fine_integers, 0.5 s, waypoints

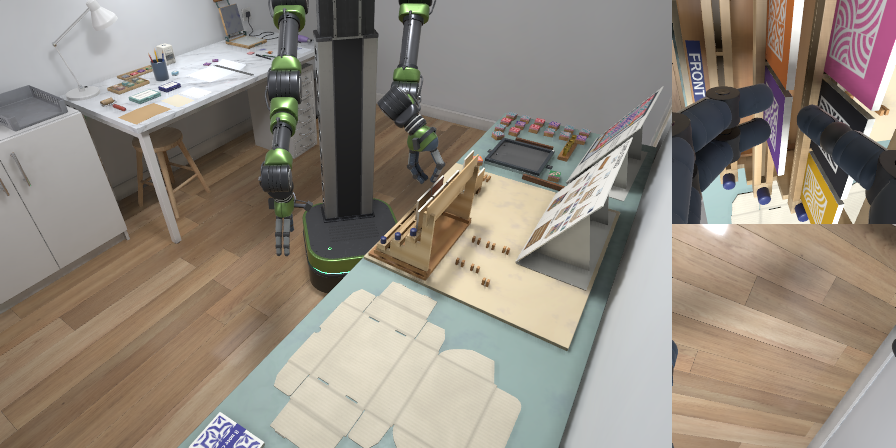R 692 -327 41, 19 -3 -98, 96 -22 19, 126, tips 0 -75 146, 12 74 147, -12 74 147. L 690 101 207, 22 17 -96, 69 67 27, 14, tips 0 17 145, 12 -15 146, -12 -15 146. Base. Camera 1759 -322 914, -78 11 -61, 16 99 -3
69209,-32682,4086,23432,18641,1889,12610,0,-7488,14558,1151,7365,14673,-1151,7365,14673,69019,10124,20693,11653,27478,3655,1441,0,1659,14530,1151,-1485,14616,-1152,-1499,14650,0,0,0

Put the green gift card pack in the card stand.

69166,-32628,4145,23419,18632,1876,12610,0,-7483,14560,1151,7360,14675,-1152,7360,14675,56713,20884,18661,11606,27566,1281,1441,0,1634,14522,1151,-1496,14611,-1152,-1532,14647,-5,4,3
